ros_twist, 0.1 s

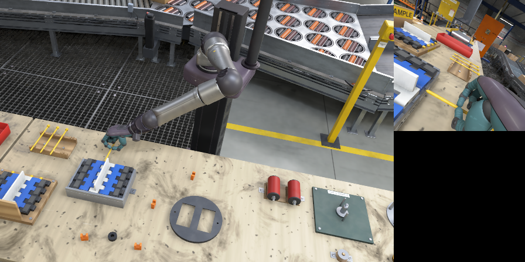R 566 -204 40, 25 -19 -95, 26 -93 26, 0, tips 18 36 106, 20 52 108, 7 44 66, -10 42 59, -22 40 53. Base. Camera 1389 470 1163, -68 -25 -68, -44 89 11

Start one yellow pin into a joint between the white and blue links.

twist: {linear: {x: 0.047, y: 0.018, z: -0.003}, angular: {x: 0.00, y: 0.00, z: 0.00}}
gripper: {position: 0.000}
thumb: {thumb_x: 0.000, thumb_y: 0.000, thumb_z: 0.000}
index: {index_x: 0.000, index_y: 0.000, index_z: 0.000}
middle: {middle_x: 0.000, middle_y: 0.000, middle_z: 0.000}
ring: {ring_x: 0.000, ring_y: 0.000, ring_z: 0.000}
little: {little_x: 0.000, little_y: 0.000, little_z: 0.000}
cmd_vel: {linear: {x: 0.000, y: 0.000}, angular: {z: 0.00}}
